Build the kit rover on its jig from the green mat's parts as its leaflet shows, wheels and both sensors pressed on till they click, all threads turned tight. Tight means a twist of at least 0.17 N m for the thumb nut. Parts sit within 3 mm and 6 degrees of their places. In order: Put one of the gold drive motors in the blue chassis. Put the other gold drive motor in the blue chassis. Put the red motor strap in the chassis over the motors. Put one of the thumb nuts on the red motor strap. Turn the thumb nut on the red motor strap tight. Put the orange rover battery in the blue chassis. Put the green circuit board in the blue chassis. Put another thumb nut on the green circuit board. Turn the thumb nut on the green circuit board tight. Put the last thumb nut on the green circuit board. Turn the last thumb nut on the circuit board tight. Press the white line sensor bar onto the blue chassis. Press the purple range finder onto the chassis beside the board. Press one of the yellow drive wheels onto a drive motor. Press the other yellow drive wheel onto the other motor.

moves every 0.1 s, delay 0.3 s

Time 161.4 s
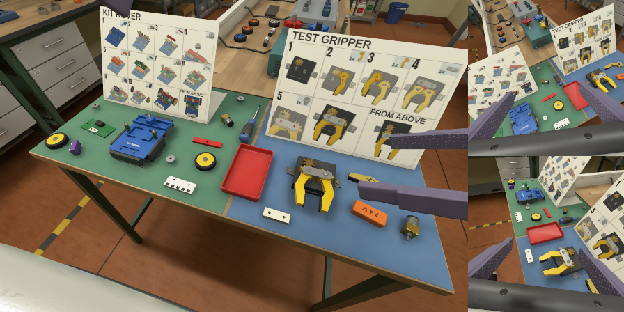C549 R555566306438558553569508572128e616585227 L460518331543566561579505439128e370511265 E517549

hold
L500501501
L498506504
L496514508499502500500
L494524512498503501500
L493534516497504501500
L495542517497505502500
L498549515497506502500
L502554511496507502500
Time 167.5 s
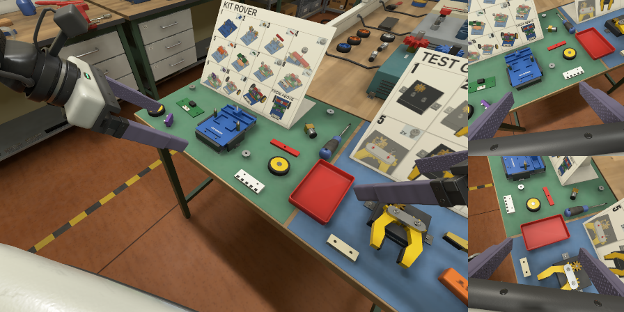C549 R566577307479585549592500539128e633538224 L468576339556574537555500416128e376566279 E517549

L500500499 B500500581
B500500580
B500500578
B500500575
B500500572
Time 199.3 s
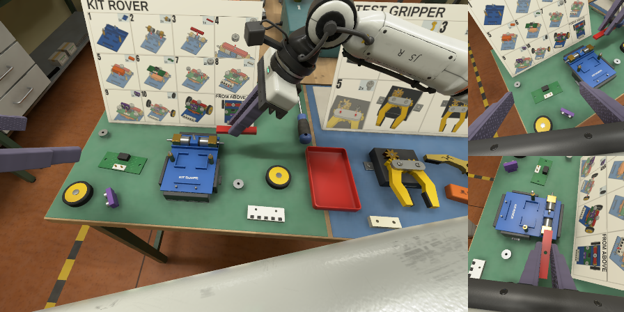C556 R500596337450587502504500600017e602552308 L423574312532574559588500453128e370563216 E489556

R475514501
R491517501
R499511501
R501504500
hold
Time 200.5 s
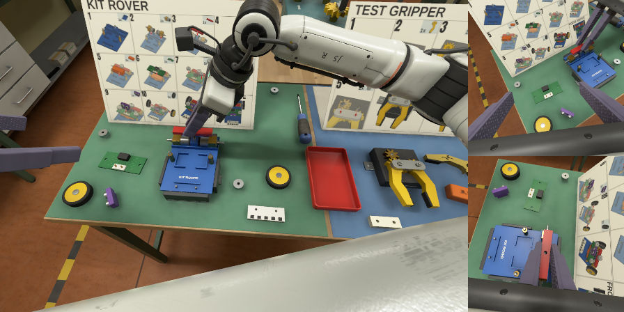C556 R475598337450586504507500600017e580553317 L423574312532574559588500452128e370563216 E489556

hold
R501501500
hold
R500500500
hold
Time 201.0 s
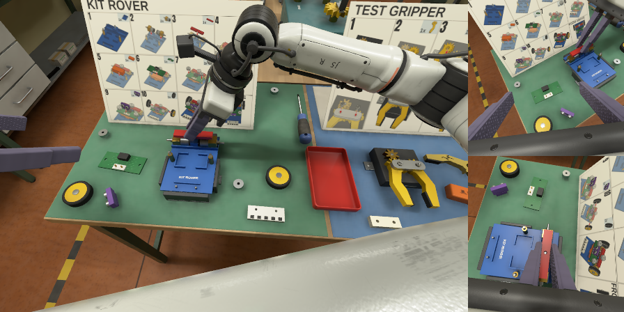C556 R474601337450586504507500600017e580555317 L423574312532574559588500452128e370563216 E489556

R500503500
R500506500
R500507500
R500506500
hold
hold
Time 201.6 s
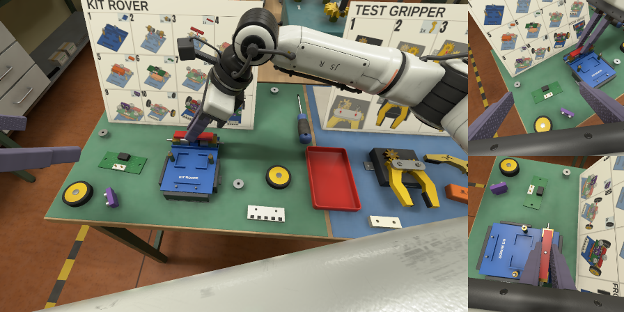C556 R475603337450586504507500600017e580555316 L423574312532574559588500452128e370563216 E489556

hold
R500500500500500500513
hold
hold
hold
hold
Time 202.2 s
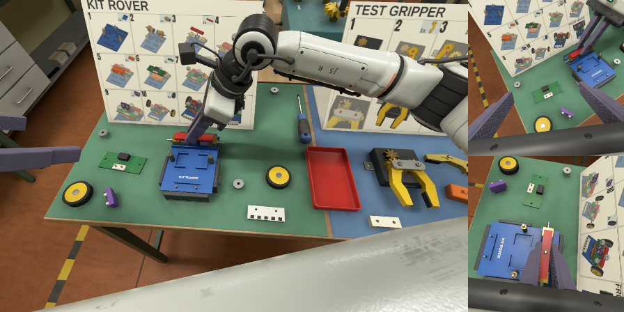C556 R475604337449586504507500600017e581556316 L423574312532574559588500452128e370563216 E489556

R500500500
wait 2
R507487501500504500522
R516475503500511500500
R531480505500521499500
R545493507499530499500 L502501501500500500460
R550500508499533499500 L509504507497498501460e499498518
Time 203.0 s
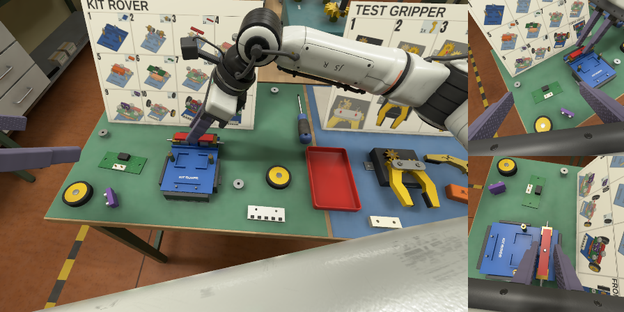C556 R477600338450586506512500599030e582555316 L423574312532574559588500452128e370563216 E489556

R549502507499532499500 L517508513495496503460e500499536
R546502507499531499500 L526513515492495504500e507506554
R544502506499530499500 L536516512490494504460e518514567
R546503505499530499500 L543516509489494505460
R551503503498532499500 L550518505488493505460e530500571
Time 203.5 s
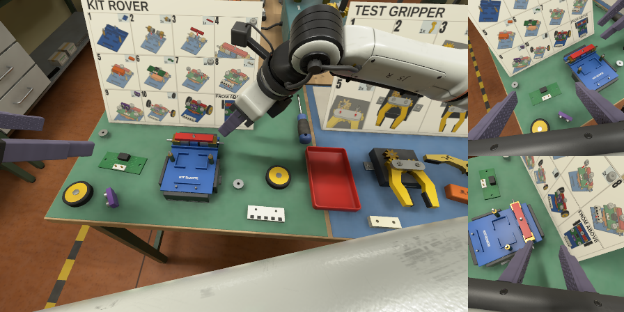C556 R501597341462587531563500577052e599552310 L428577316527578556590500456103e370563225 E489556

R555502500498534499500 L555520501487492505460e531483567
R556502497499535499500 L556520498487492505460e533474562
R557502494499536499500 L556520495486492504500e538469556
R557503491498536499500 L556520493486492503500e542466549
R557503488498536500500 L557520491486492502474e546466542
